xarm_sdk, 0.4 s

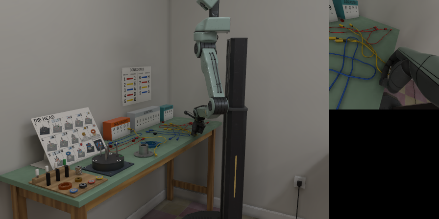R 136 -231 6, 31 -15 -94, -44 -90 0, 0, tips 23 45 129, 25 62 131, 8 53 78, -14 50 70. Base. Camera 193 1939 586, 7 -98 -18, -100 -7 0
arm.set_servo_cartesian([136.4, -231.0, 6.5, -179.8, -20.1, -26.0])
arm.set_gripper_position(0)
arm.move_thumb(22.7, 45.4, 128.5)
arm.move_index(25.2, 61.6, 131.1)
arm.move_middle(8.3, 53.1, 78.3)
arm.move_ring(-14.0, 50.3, 69.8)
base.move(0.0, 0.0, 0.0)

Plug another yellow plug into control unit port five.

arm.set_servo_cartesian([136.9, -237.0, -2.0, -179.8, -20.1, -26.0])
arm.set_gripper_position(9)
arm.move_thumb(22.3, 40.1, 129.0)
arm.move_index(23.9, 72.5, 130.7)
arm.move_middle(8.3, 53.1, 85.8)
arm.move_ring(-13.7, 49.4, 79.2)
